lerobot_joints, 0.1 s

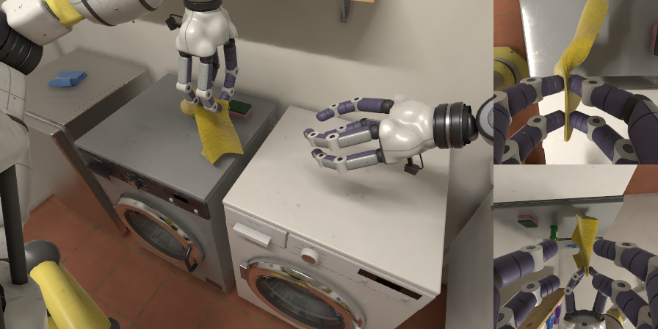R joints 88 21 -61 78 123 -69 -133, 739 105 239, -15 87 -47, -99 -17 0, 50, tips 29 -38 235, 29 38 235, -29 38 235, -29 -38 234. L joints 133 45 -106 90 -62 107 57, 658 410 259, -1 3 -100, 98 22 0, 2, tips 30 0 232, 29 -28 232, -29 -26 232, -29 1 231. Torso joints 439. Camera 230 -129 704, 49 48 -73, 67 -74 -4
{"right_j1.pos": 87.5, "right_j2.pos": 21.5, "right_j3.pos": -61.4, "right_j4.pos": 78.5, "right_j5.pos": 123.3, "right_j6.pos": -69.5, "right_j7.pos": -133.5, "right_grip.pos": 25, "right_thumb_x.pos": 29.5, "right_thumb_y.pos": -37.6, "right_thumb_z.pos": 234.5, "right_index_x.pos": 29.5, "right_index_y.pos": 38.0, "right_index_z.pos": 234.6, "right_middle_x.pos": -29.5, "right_middle_y.pos": 38.0, "right_middle_z.pos": 234.6, "right_ring_x.pos": -29.5, "right_ring_y.pos": -37.9, "right_ring_z.pos": 234.5, "left_j1.pos": 132.7, "left_j2.pos": 45.1, "left_j3.pos": -105.5, "left_j4.pos": 89.6, "left_j5.pos": -61.7, "left_j6.pos": 106.6, "left_j7.pos": 56.6, "left_grip.pos": 1, "left_thumb_x.pos": 30.4, "left_thumb_y.pos": -0.1, "left_thumb_z.pos": 232.0, "left_index_x.pos": 29.5, "left_index_y.pos": -27.9, "left_index_z.pos": 231.8, "left_middle_x.pos": -29.5, "left_middle_y.pos": -25.7, "left_middle_z.pos": 232.1, "left_ring_x.pos": -29.5, "left_ring_y.pos": 0.6, "left_ring_z.pos": 231.4, "t1.pos": 439.3}

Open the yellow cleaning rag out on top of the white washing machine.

{"right_j1.pos": 87.5, "right_j2.pos": 21.6, "right_j3.pos": -61.6, "right_j4.pos": 78.7, "right_j5.pos": 123.1, "right_j6.pos": -69.3, "right_j7.pos": -133.2, "right_grip.pos": 25, "right_thumb_x.pos": 29.5, "right_thumb_y.pos": -37.3, "right_thumb_z.pos": 234.7, "right_index_x.pos": 29.5, "right_index_y.pos": 37.2, "right_index_z.pos": 234.2, "right_middle_x.pos": -29.5, "right_middle_y.pos": 37.2, "right_middle_z.pos": 234.2, "right_ring_x.pos": -29.5, "right_ring_y.pos": -37.7, "right_ring_z.pos": 234.2, "left_j1.pos": 134.4, "left_j2.pos": 42.0, "left_j3.pos": -106.4, "left_j4.pos": 88.8, "left_j5.pos": -60.3, "left_j6.pos": 106.1, "left_j7.pos": 48.5, "left_grip.pos": 0, "left_thumb_x.pos": 29.3, "left_thumb_y.pos": -18.6, "left_thumb_z.pos": 221.7, "left_index_x.pos": 29.5, "left_index_y.pos": 0.0, "left_index_z.pos": 221.0, "left_middle_x.pos": -29.5, "left_middle_y.pos": 2.6, "left_middle_z.pos": 220.5, "left_ring_x.pos": -29.5, "left_ring_y.pos": -26.8, "left_ring_z.pos": 215.7, "t1.pos": 439.5}
